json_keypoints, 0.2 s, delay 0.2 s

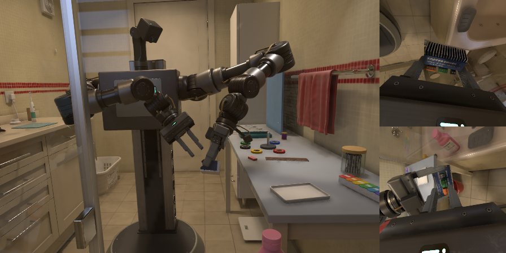R 458 260 131, 38 62 -68, 23 -78 -58, 27. L 479 298 88, 36 -44 -82, 90 -7 44, 79. Camera 1214 285 337, -98 -5 -17, -5 100 -4
{"right": {"points": [412.0, 185.3, 213.5, 452.9, 277.9, 145.0, 463.4, 241.6, 117.9]}, "left": {"points": [435.2, 351.0, 186.7, 523.2, 294.4, 109.9, 434.5, 301.6, 66.7]}}

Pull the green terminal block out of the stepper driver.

{"right": {"points": [423.1, 203.9, 193.3, 464.1, 296.1, 124.3, 474.6, 259.5, 97.4]}, "left": {"points": [434.8, 351.0, 187.2, 518.4, 294.7, 108.3, 438.7, 301.2, 69.4]}}
